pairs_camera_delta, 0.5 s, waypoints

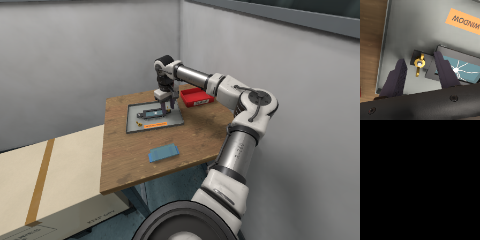R -60 -58 700, 0 70 71, -73 49 -48, 44. Base. Head 4 45. Camera 487, 0 -71 -71

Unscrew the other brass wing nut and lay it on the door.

position x=+0 y=+0 z=+0 rotation rx=+0.0 ry=+2.0 rz=+2.0 grip=-44
